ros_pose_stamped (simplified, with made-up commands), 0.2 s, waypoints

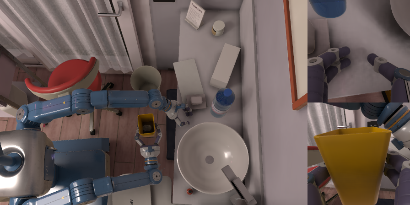R 654 139 82, -4 100 1, 100 4 -1, 63, tips 0 -43 145, 12 37 146, -12 36 146. L 854 183 28, 66 -25 -71, -26 -96 11, 30, tips 0 24 145, 12 -23 147, -12 -22 147. Camera 746 -169 1416, -4 31 -95, 100 -6 -6
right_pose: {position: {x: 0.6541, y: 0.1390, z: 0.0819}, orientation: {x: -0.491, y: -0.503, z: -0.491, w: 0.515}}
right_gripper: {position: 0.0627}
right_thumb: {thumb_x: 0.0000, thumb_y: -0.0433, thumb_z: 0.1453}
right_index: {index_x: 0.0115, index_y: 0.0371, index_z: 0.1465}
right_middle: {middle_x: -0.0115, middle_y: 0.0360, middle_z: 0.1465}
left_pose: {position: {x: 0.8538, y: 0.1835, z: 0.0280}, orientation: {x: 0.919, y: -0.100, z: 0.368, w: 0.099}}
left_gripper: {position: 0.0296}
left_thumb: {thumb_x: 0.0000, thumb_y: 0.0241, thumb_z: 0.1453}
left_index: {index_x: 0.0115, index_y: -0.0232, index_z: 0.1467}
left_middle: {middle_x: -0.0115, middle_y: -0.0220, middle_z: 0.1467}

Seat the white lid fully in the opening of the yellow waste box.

right_pose: {position: {x: 0.6540, y: 0.1389, z: 0.0821}, orientation: {x: -0.490, y: -0.503, z: -0.491, w: 0.515}}
right_gripper: {position: 0.0478}
right_thumb: {thumb_x: 0.0000, thumb_y: -0.0128, thumb_z: 0.1385}
right_index: {index_x: 0.0115, index_y: 0.0121, index_z: 0.1405}
right_middle: {middle_x: -0.0115, middle_y: 0.0120, middle_z: 0.1405}
left_pose: {position: {x: 0.8547, y: 0.1865, z: 0.0271}, orientation: {x: 0.919, y: -0.100, z: 0.368, w: 0.099}}
left_gripper: {position: 0.0293}
left_thumb: {thumb_x: 0.0000, thumb_y: 0.0241, thumb_z: 0.1457}
left_index: {index_x: 0.0115, index_y: -0.0228, index_z: 0.1466}
left_middle: {middle_x: -0.0115, middle_y: -0.0219, middle_z: 0.1468}
